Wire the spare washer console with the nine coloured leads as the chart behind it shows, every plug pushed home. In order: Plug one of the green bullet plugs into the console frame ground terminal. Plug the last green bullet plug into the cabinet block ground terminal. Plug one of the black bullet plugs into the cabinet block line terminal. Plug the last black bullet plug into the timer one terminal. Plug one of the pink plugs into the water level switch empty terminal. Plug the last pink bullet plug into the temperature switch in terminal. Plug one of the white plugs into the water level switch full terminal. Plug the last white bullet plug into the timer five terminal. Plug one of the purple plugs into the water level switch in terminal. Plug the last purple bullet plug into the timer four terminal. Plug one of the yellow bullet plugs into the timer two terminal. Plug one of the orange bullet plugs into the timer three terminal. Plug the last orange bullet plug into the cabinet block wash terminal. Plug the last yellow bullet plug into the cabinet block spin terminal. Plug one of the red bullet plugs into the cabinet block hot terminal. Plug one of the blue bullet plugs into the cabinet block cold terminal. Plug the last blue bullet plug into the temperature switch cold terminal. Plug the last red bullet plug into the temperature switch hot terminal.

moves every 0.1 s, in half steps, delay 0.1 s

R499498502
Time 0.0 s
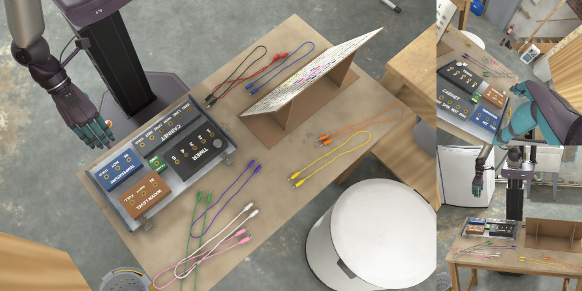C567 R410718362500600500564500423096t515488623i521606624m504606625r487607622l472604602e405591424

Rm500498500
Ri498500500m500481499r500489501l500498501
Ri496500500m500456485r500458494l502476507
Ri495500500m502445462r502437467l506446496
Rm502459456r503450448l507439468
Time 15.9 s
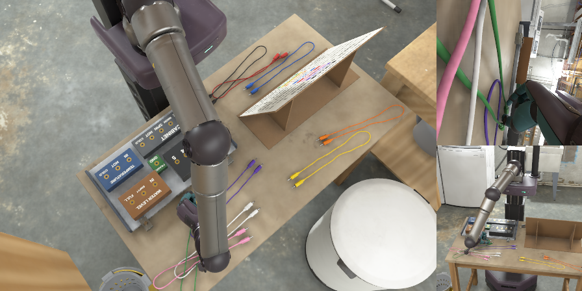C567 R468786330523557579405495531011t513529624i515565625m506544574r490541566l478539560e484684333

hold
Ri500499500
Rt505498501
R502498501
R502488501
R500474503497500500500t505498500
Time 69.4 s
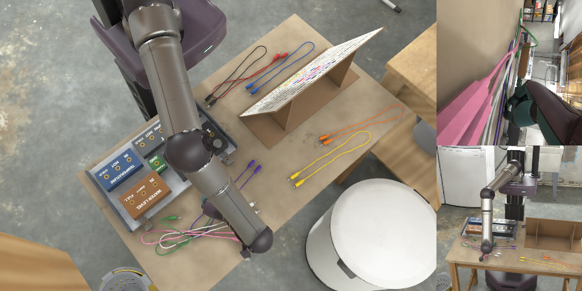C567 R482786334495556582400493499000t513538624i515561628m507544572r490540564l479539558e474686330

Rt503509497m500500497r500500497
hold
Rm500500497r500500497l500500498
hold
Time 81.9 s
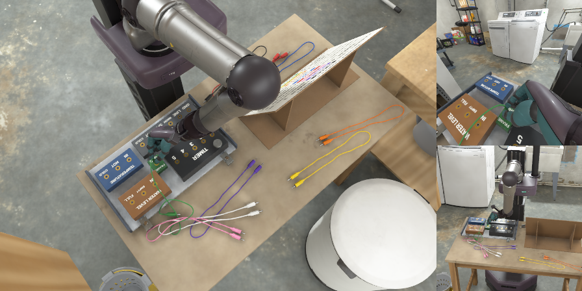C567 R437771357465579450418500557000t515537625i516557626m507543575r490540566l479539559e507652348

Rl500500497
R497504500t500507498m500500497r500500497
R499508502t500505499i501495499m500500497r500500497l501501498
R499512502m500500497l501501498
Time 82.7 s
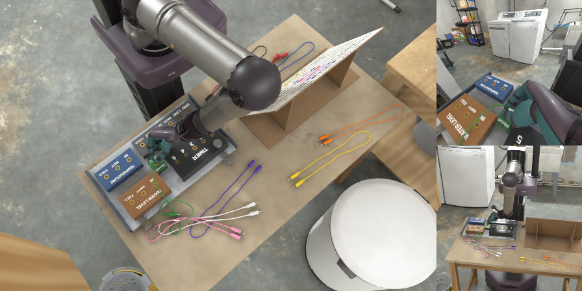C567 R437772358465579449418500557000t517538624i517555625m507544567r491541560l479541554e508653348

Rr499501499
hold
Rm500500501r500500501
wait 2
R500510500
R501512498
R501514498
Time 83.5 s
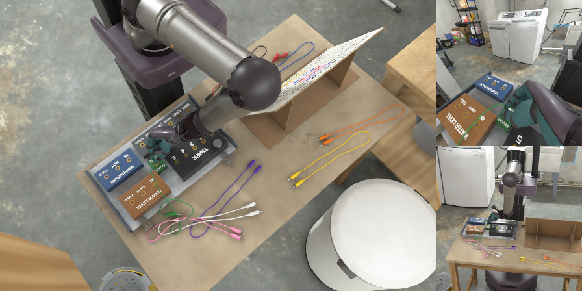C567 R437772358465579449418500557000t517538624i517555625m507544567r490541560l479541554e508654348

R501514498
R501514498
R498512499
R498510499
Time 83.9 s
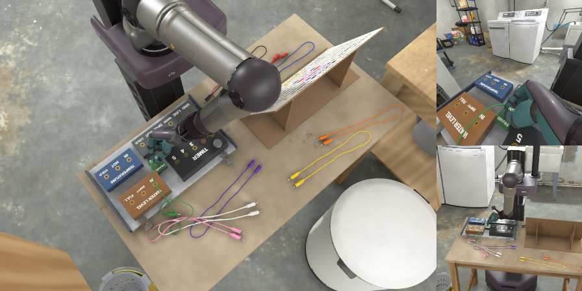C567 R437773358465579449418500557000t517538624i517555625m507544567r490541560l479541554e508655348

R498512499
hold
hold
R500504500
R500498500i500493498l500500501
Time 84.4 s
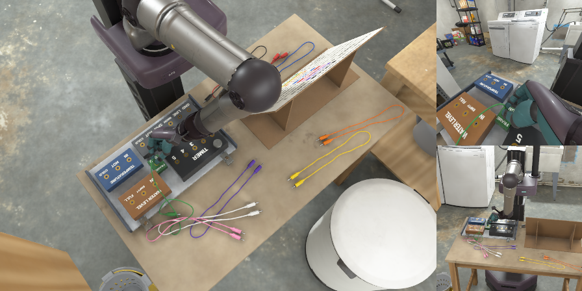C567 R437773358464579449418500557000t517538624i517555625m507544567r490541560l479541554e508655348

Rt498503499i500497499m500500502r500500502
R497498500t498496500i499504500m499501504l500500502
R497500500t499491500i499508500m499500504r500500502l501498504
Rt499490500i499509500m500501504r500500502
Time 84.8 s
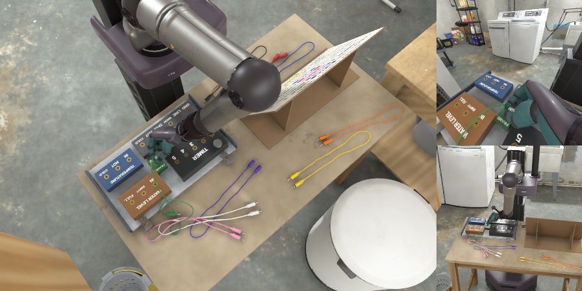C567 R437773358465579450418500557000t516538624i516557625m507544569r490541561l478541555e508654348

Rm500500502r500500502l500499503
Rt500497500i500503500m500500502r500500502l500500502
Rr500500502
hold
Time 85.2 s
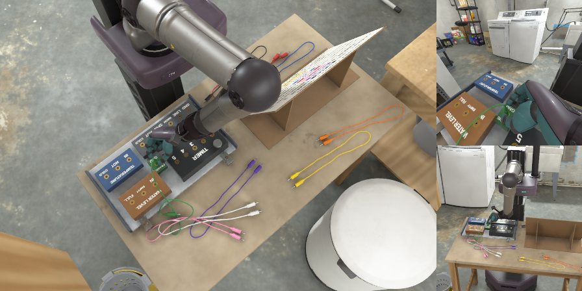C567 R437773358465579450418500557012t515528624i516565625m506544573r490541564l479539559e508654348

Rm500499501r500499501
Rr500499501
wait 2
R503486507
R507472507t500501500
R517456497504498498500
R525452479510492497500
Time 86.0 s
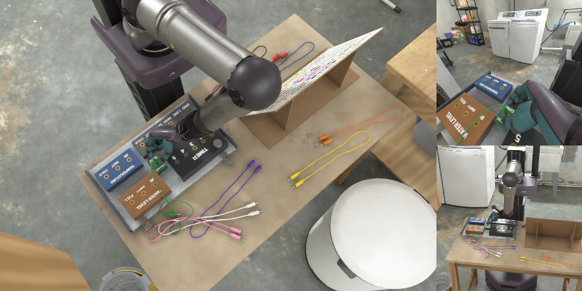C567 R438771358465579450418500557011t515528624i516565625m506543574r490540566l479539560e508652349

R528458454520484497500
R526472435528476495500
R522482427532470496500
R518486429532468496500
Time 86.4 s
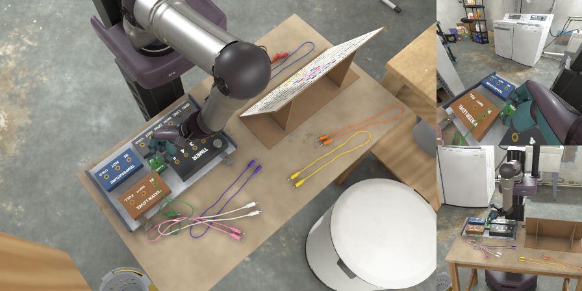C567 R442764353470584455414496550010t515529624i516565625m506543574r490540566l479539560e500640347

R515482437531464498500
R513472443530462496500
R510460455528460495500
R506450467525460496500
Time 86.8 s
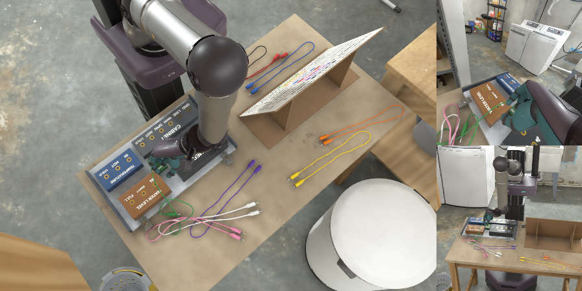C567 R446762342480592467405490531010t515529624i516565625m506543574r490540566l479539560e491631345

R504442481523460495500
R505438489522458496500
R516438492522458493500
R529444491520458492500
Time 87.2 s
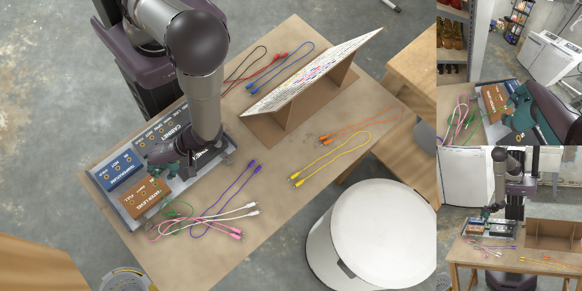C567 R448753337489597477401491507010t515529624i516565625m506543574r490540566l479539560e483619349

R545456485519458491500
R559474483517458490500
R559506483513466492500
R546534486509476494500
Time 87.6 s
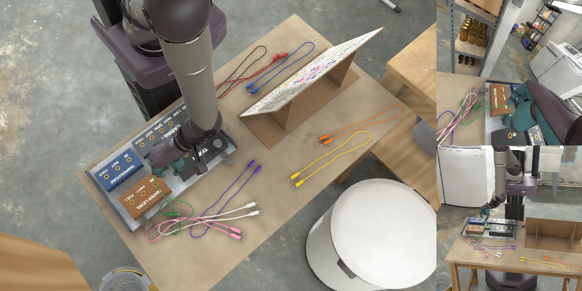C567 R455745336498599487402496481010t515529624i516565625m506543574r490540566l479539560e478608355

R530548492505486496500
R512546496
R503530500
hold
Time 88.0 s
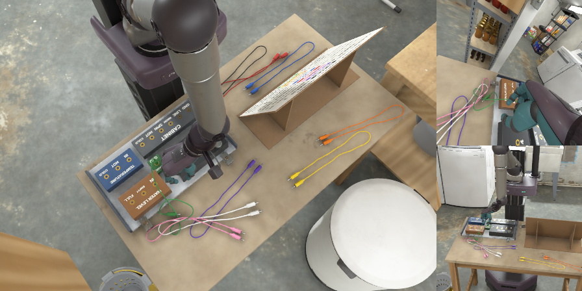C567 R461751334502600492405499470010t515529624i516565625m506543574r490540566l479539560e481613352

hold
hold
hold
R493492495503490495500
R490484490506476492500
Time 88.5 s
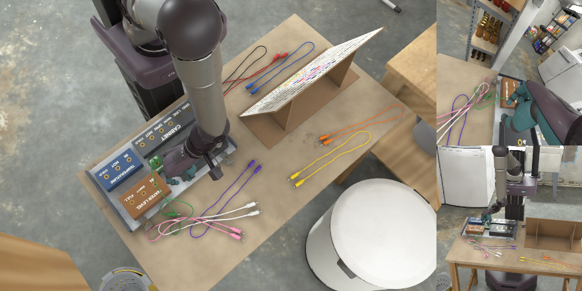C567 R461753334502600491405500470010t515529624i516565625m506543574r490540566l479539560e482615351

R484482484507464490500
R482488480508458489500
R482494480508454489500
R483498478509454491500
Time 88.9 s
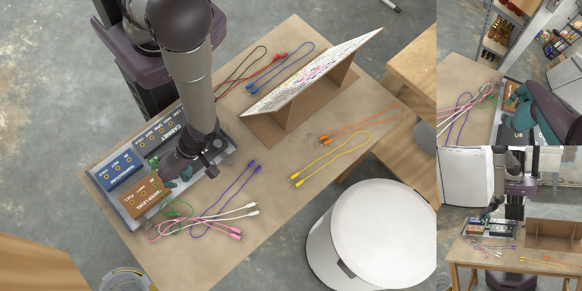C567 R460751332508600496411506455010t515529624i516565625m506543574r490540566l479539560e478611353

R484500481507452493500
R484502481508452496500
R483506483507452497500
R484508484503450500500
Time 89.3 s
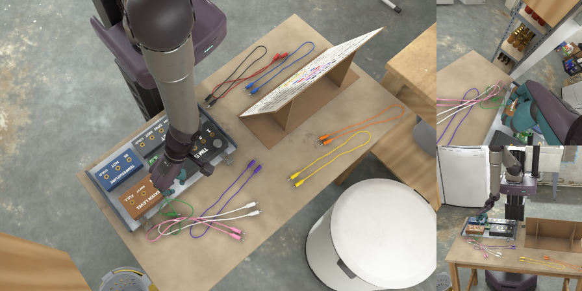C567 R457751328513599504427512432010t515529624i516565625m506543574r490540566l479539560e471609351

R486512488502450501500
R489516492500450503500
R492518494499452502500
R492520497498452503500
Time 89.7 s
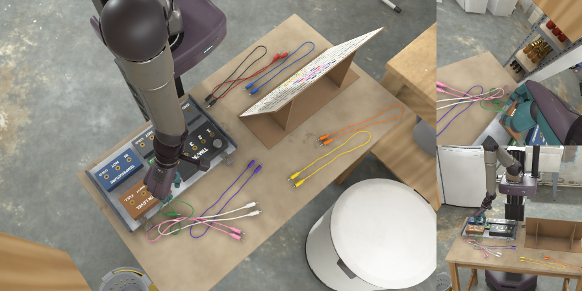C567 R455753326510599510450514415010t515529624i516565625m506543574r490540566l479539560e462611348

R490520500495452504500
R492522501492452504500
R492524504489452505500
R493524507487454505500
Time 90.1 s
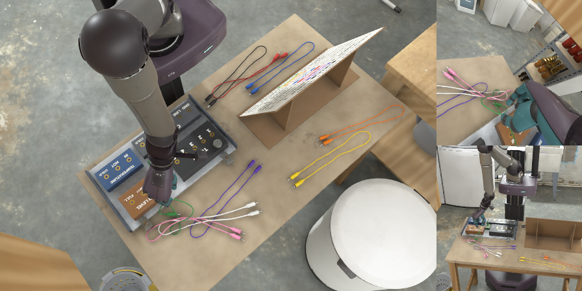C567 R453757325504599510475511404010t515529624i516565625m506543574r490540566l479539560e454615343

R493526510485456504500
R493526510486460502500
R495518507490472500500
R497510505
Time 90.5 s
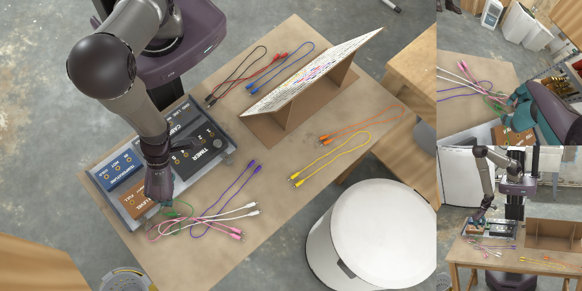C567 R452761326500600503501503400010t515529624i516565625m506543574r490540566l479539560e447622338

hold
hold
hold
hold
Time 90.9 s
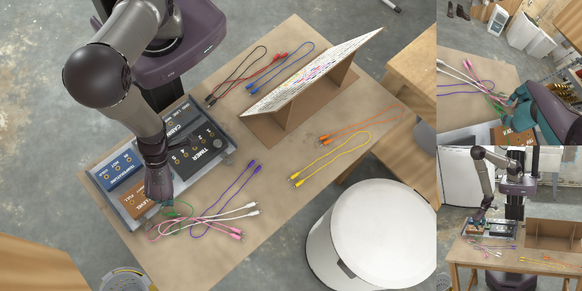C567 R452763326500600501507501400010t515529624i516565625m506543574r490540566l479539560e445625336

hold
hold
R500498503
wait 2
R500514503
R500530503
R499542502
R500544500
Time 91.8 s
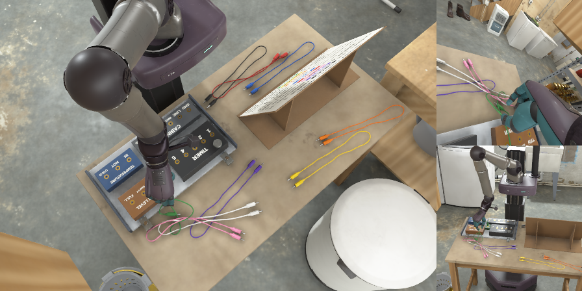C567 R452765326500600501507501400010t515529624i516565625m506543574r490540566l479539560e445627335

R499540502e491548479
R499534502e492540484
R499524502
R499516502
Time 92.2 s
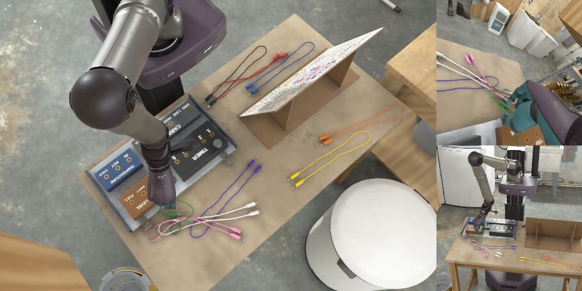C567 R452772326500600501507501400010t515529624i516565625m506543574r490540566l479539560e444635331

R500508500
R500504503
hold
Rt500504500i500497500
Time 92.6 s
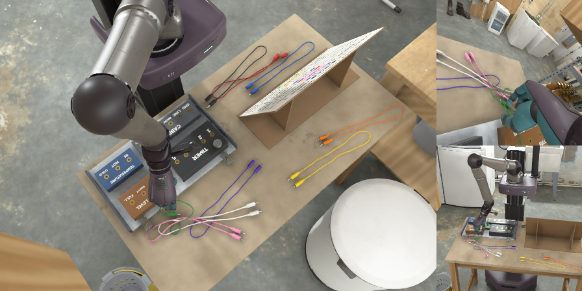C567 R452774326500600501507501400010t515529624i516565625m506543574r490540566l479539560e444638331

hold
Ri500497500
Rt500503500i500497500
Rt500503500i500497500
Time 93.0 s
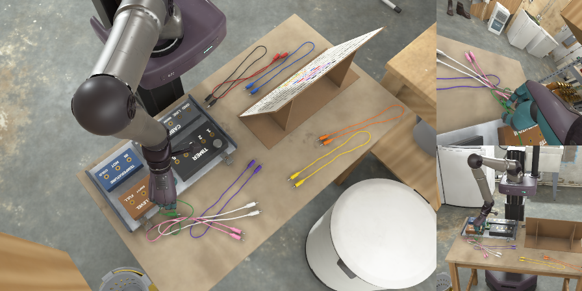C567 R452774326500600501507501400005t515533624i516562625m506543574r490540566l479539560e444638330

Rt500503500i500496500
Rt500503500i500496500
Rt499503500i500496500
Rt500503500i501496500
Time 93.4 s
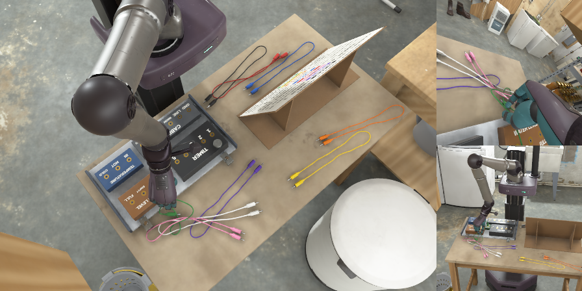C567 R452774326500600501507501400000t515536624i516558625m506543574r490540566l479539560e444638330

Rt500503500i501496500
Rt500503500i500496500
Rt500504500i500496500
Rt500499500i500495499
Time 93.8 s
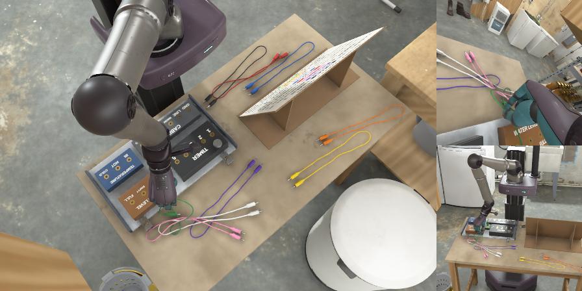C567 R452774326500600501507501400000t515539624i516554626m506543574r490540566l479539560e444638330

Ri501494499
hold
Ri501496499
Rt500505499
Rt501511497i501492497m500500498r500500498l500500498
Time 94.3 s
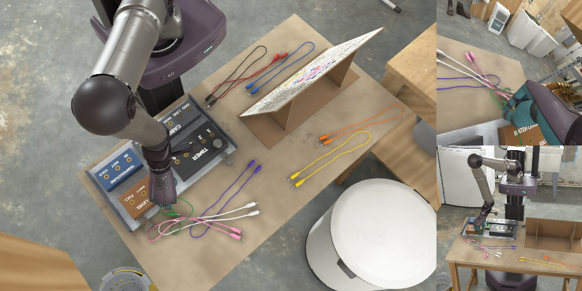C567 R452774326500600501507501400000t515537625i517550625m506543574r490540566l479539560e444638330

Rt501516495i502487495m500500497r500500497l501500497
Rt501516494i502486494m500500497
Rm500500497r500500497l501501497
Rt501516494i503485494m500500497r500500497
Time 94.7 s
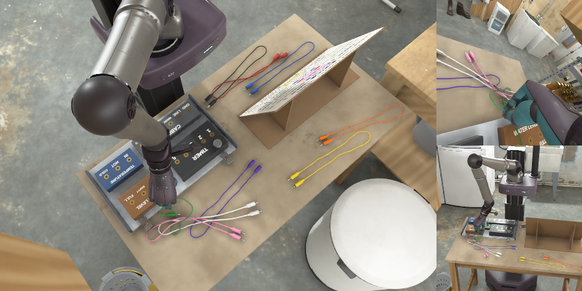C567 R452774326500600501507501400000t515539624i517550625m506543572r490540563l479539557e444638330

Rm500500497l500500498
Rm500500497r500500497l500500498
Rt502517495m500500497l500500498
Rm500500497r500501497l500501498
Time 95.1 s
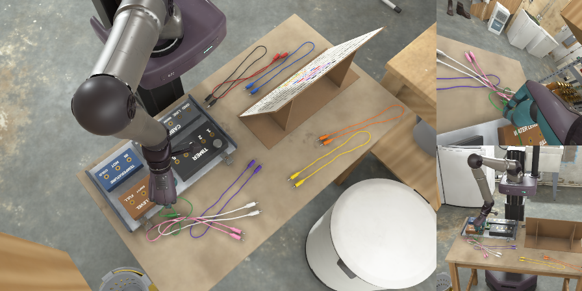C567 R452774326500600501507501400000t515539624i517548624m506543568r490540560l479540554e444638330

Rm500500497l500501498
Rt502518494i503485494
Rm500501498r499501499l500501499
Rl500501499
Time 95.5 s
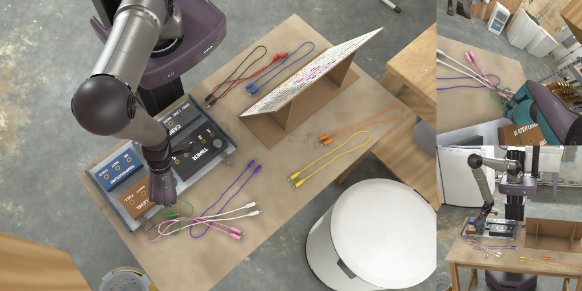C567 R452774326500600501507501400000t513539625i517548625m506543564r491541557l479541552e444638330

Rm500501499r499502499
R499498502
R497490498
R493478495
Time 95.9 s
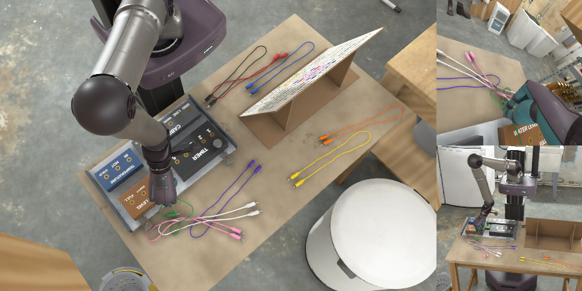C567 R452774326500600501507501400000t513540625i517548625m506545563r490542556l478542551e444638330

R491460491500502500500
R489446487498508499500
R494442488500522500500
R497446490500534500500
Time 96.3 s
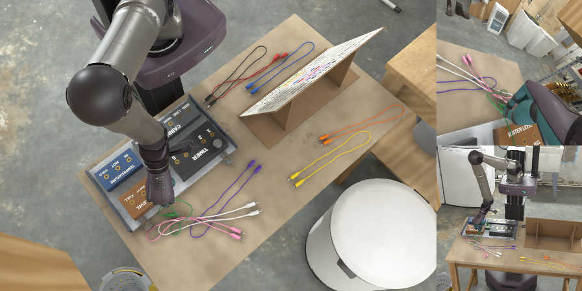C567 R451769325500600501506501400000t513540625i517548625m506545563r490543556l478542551e444631333

R502452494500544500500t502503500i500503501m500500502r500500501l501499501
R504454498500546500500m500499505r500499505l501498504
R506456499500546500500t502505499i500499500m500499507r500498507l501498506
R506458499500542500500t502508497i501494498m500500503r500499503l500499502
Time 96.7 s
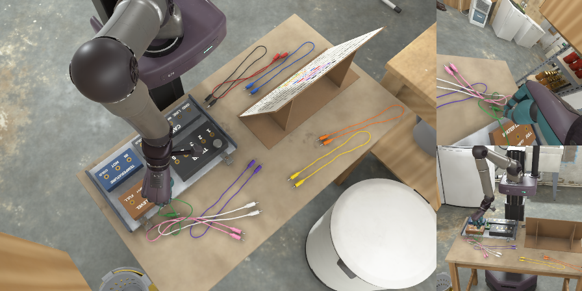C567 R451760323500600501483501401000t514540625i517552626m506544565r490542558l479541552e450622338

R506468499500530500500t501505498i500496499m500500502r500500501l500500501
Rt502506498i501495498
hold
Rt502505499i501497499
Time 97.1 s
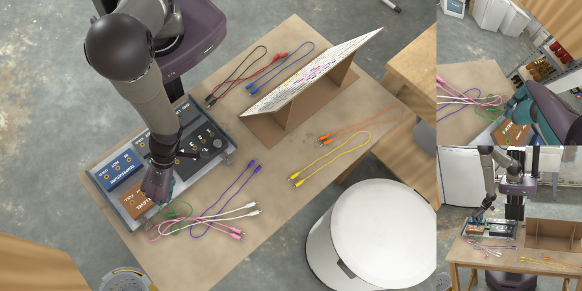C567 R452755323500600500465500406000t514541625i517551625m506544569r490541561l478540555e456615343

Rt501502499i500502500m500500502r500499502l501500502
Rm500500503r500499503l501499503
Rm500500503r500499503
Rt501503499m500500502r500500502l500500502
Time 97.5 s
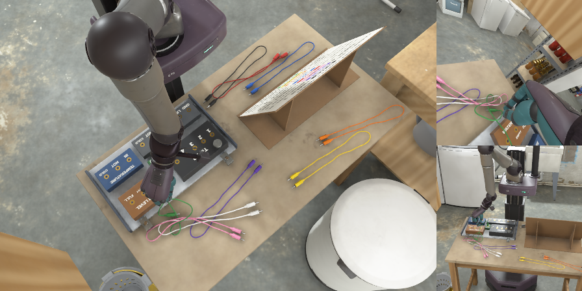C567 R452754323500600501464501407000t514538625i517550625m506544572r490540564l479539558e457615343

Rm500500502
Rr500500501
Rt501504499
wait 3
R504514508500494500500t501503499
R508532513499488502500t501499499i499506501
R510552517499478502500t501492499i498513501
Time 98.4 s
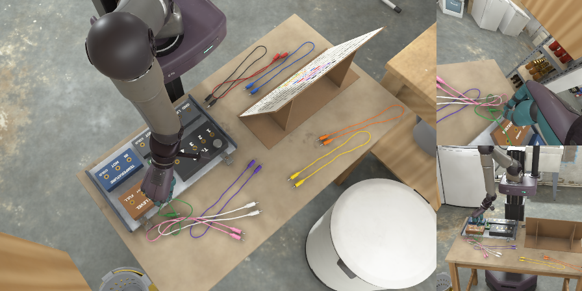C567 R452755323500600500465501406000t514538625i517550625m506544574r490540566l479539559e457616343

R510562517497472500500t501490500i498519502
R508564516498472499500i498513500
R506560512498476499500i499505499e480574459
R503554507e484564467
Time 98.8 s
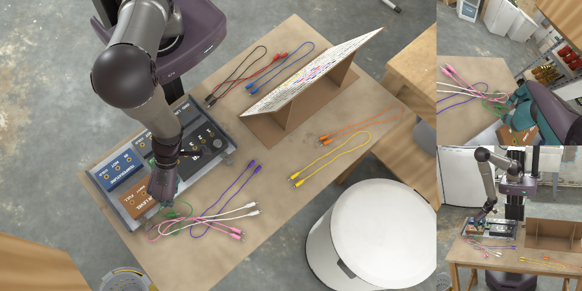C567 R454764325499600500478500402010t515530624i515566627m506544574r490540566l479539559e456627335

R500550503500492500500
R499544502
R500538503i500501500
R499530502
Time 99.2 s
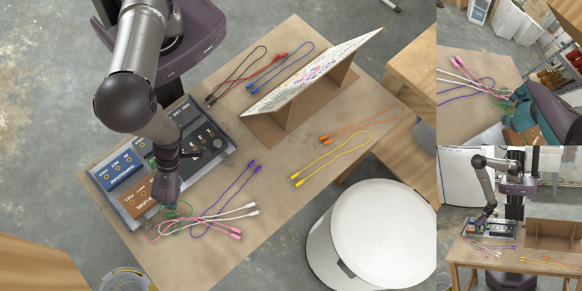C567 R454773326499600500485500401011t515528625i515565626m506544574r490540566l479539559e454638330

R499522502t500501500
hold
hold
hold
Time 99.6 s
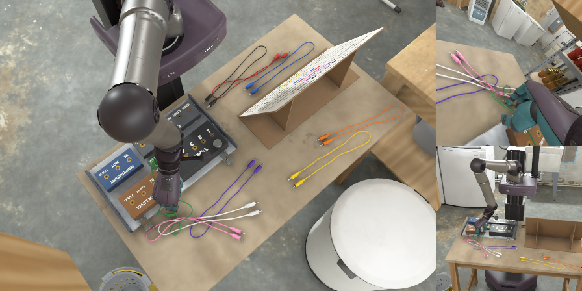C567 R454778326500600500485500401011t515529625i515565626m506544574r490540566l479539559e454642329

Rt500506500i500496500
hold
Rt500506500i500495500
Rt500506500i501495500
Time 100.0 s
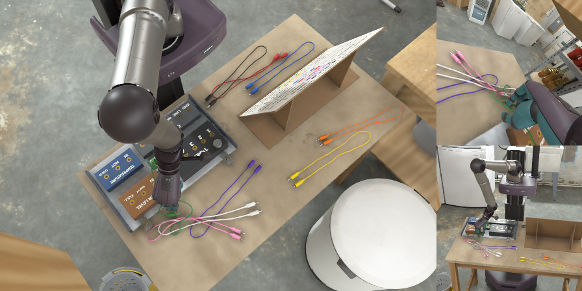C567 R454778326499600500485500401004t515534625i515562626m506544574r490540566l479539559e454643329

Rt500505500i501495500
Rt500505500i501495500
Rt500506500i500495500
Ri500495500
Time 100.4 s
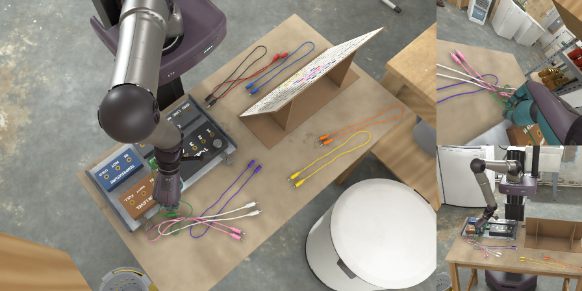C567 R454778326499600500485500401000t515540625i516556626m506544574r490540566l479539559e454643329

Rt500503499i500497499
Rt501509497i502491497m500500499r500500499l500500499
Rt501514495i502487495m500500497r500500497l500500497
Rt502517494i503484494l501500497
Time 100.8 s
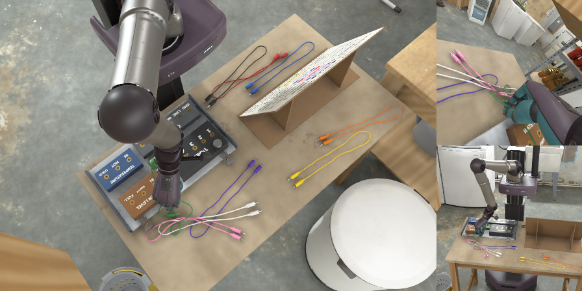C567 R454778326499600500485500401000t515543625i517553626m506544574r490540565l478539559e454643329

Rm500500497r500500497
Rm500500497r500500497l501501498
Rm500500497l501501498
R497496500t501515494m500500497r500500497l500500498
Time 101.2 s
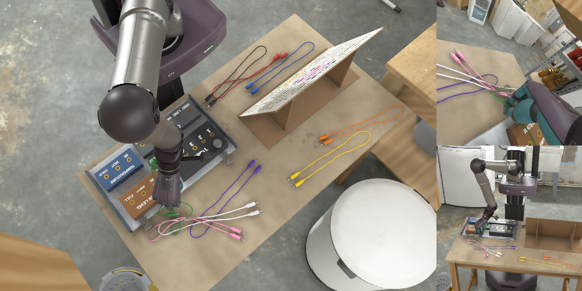C567 R454778326499600500485500401000t515544624i519553626m506544569r490540561l479540555e454643329

R491488499m500500497r500501497l500500498
R482474494m500500497l500500498
R475460490500502500500m500500497r500501498l500501498
R474448484500510500500m500500497r500501498l500501498
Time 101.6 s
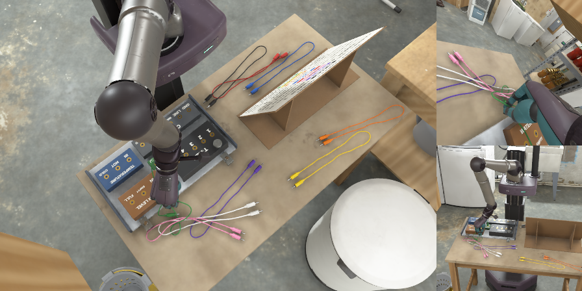C567 R453775325499600500485500401000t515544624i519553626m506544566r490541558l479540553e453641329

R479440485500524500500m500501498
R486438488500536500500r500501499l500501499
R494438491500542500500m500501499r500501499
R500442493500542500500
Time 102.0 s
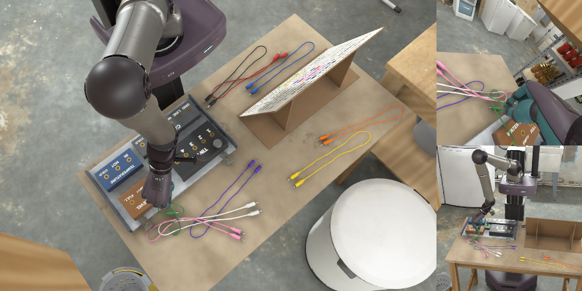C567 R449766322499600500472500404000t515544624i519553626m506545563r490542556l478542551e452630334

R503448495500536500500r499501499
R504460498500526500500
R503476500
hold
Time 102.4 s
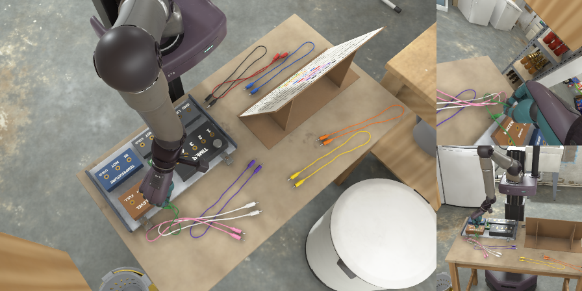C567 R450758321500600500453500412000t515545624i519553626m506545563r490543556l478542551e459620340

R499496502
hold
hold
hold
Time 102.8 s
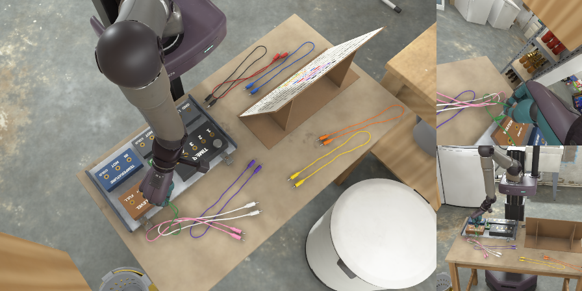C567 R450757321500600500452500412000t514545624i519553626m506545563r489543556l478542551e460618341

hold
hold
hold
hold
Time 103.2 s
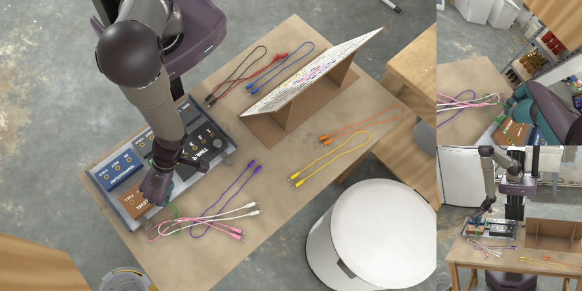C567 R450757321499600500452500412000t514545624i519553626m506545563r489543556l478542551e460618341

hold
R497484498
R496466495
R497444493500504500500
